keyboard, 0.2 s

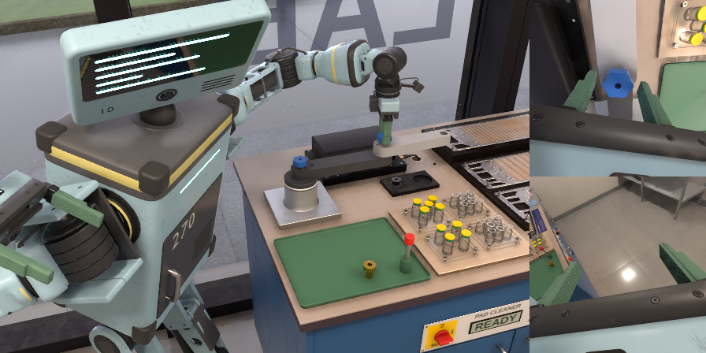R -275 411 523, 88 42 -22, -23 -4 -97, 110. L 297 668 1275, 0 100 0, -5 0 -100, 58. Base. Camera 860, -3 52 85, 100 5 0

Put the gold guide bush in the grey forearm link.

L> a4 r21 s13 e1
